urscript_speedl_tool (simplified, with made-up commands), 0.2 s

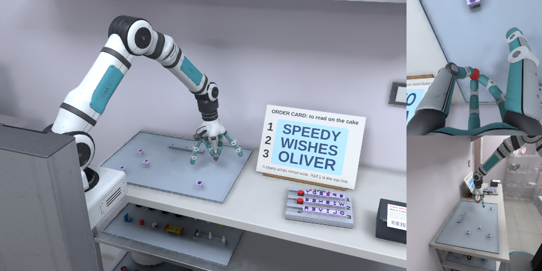R 33 783 1401, 13 99 -3, -5 4 100, 14, tips 0 -15 145, 90 -29 145, 9 13 145, -9 12 145, -90 -29 145. Base. Camera 860, -1 45 89, 100 2 0

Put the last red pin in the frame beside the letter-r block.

speedl(in_tool([-0.185, -0.227, 0.033, 0.00, 0.00, 0.00]), a=5)
rq_move(255)
set_thumb([0.000, 0.000, 0.000])
set_index([0.000, 0.000, 0.000])
set_middle([0.000, 0.000, 0.000])
set_ring([0.000, 0.000, 0.000])
set_little([0.000, 0.000, 0.000])
set_base([0.000, 0.000, 0.00])
